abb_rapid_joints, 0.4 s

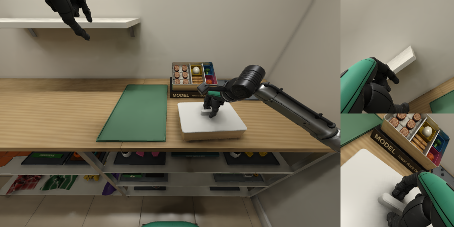R joints 61 52 -47 120 46 -87 50, 519 -170 73, 2 1 -100, 100 5 2, 33, tips 15 25 123, 23 73 125, 6 74 125, -10 41 64, -22 39 57. L joints 132 68 -87 123 57 -71 60, 533 218 366, 59 1 -81, -81 0 -59, 26, tips 15 -19 125, 15 -75 125, 7 -43 74, -10 -41 66, -21 -39 60. Torso joints 222. Base. Head 0 34. Camera 153 0 399, 74 -1 -67, -1 -100 0
T_ROB_R: MoveAbsJ [61.2,51.7,-46.9,120.3,46.1,-87.0,49.8], vmax, fine, tool0;
T_ROB_R: g_MoveTo 33.4;
T_ROB_R: Set_thumb [15.2,25.3,122.9];
T_ROB_R: Set_index [23.2,73.4,125.0];
T_ROB_R: Set_middle [6.5,74.0,124.8];
T_ROB_R: Set_ring [-9.6,40.7,64.3];
T_ROB_R: Set_little [-21.7,39.5,56.9];
T_ROB_L: MoveAbsJ [131.7,68.4,-87.1,123.5,57.2,-70.8,60.3], vmax, fine, tool0;
T_ROB_L: g_MoveTo 25.6;
T_ROB_L: Set_thumb [15.0,-18.5,124.5];
T_ROB_L: Set_index [14.9,-74.8,125.2];
T_ROB_L: Set_middle [6.5,-43.4,74.1];
T_ROB_L: Set_ring [-10.1,-40.6,65.6];
T_ROB_L: Set_little [-21.2,-38.9,59.8];
Set_torso [222.4];
Set_base [0.0,0.0,0.0];
Set_head [-0.3,33.8];

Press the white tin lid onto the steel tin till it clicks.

T_ROB_R: MoveAbsJ [61.0,51.5,-47.3,119.9,46.0,-86.9,49.6], vmax, fine, tool0;
T_ROB_R: g_MoveTo 8.0;
T_ROB_R: Set_thumb [17.0,43.8,118.9];
T_ROB_R: Set_index [22.3,64.0,123.5];
T_ROB_R: Set_middle [5.6,64.4,122.9];
T_ROB_R: Set_ring [-9.6,40.2,63.3];
T_ROB_R: Set_little [-20.9,39.4,56.9];
T_ROB_L: MoveAbsJ [131.5,68.1,-87.2,123.1,57.1,-70.7,60.2], vmax, fine, tool0;
T_ROB_L: g_MoveTo 25.9;
T_ROB_L: Set_thumb [15.0,-18.3,124.5];
T_ROB_L: Set_index [14.9,-74.5,125.2];
T_ROB_L: Set_middle [6.5,-43.5,74.3];
T_ROB_L: Set_ring [-10.2,-40.6,65.1];
T_ROB_L: Set_little [-20.8,-38.8,59.9];
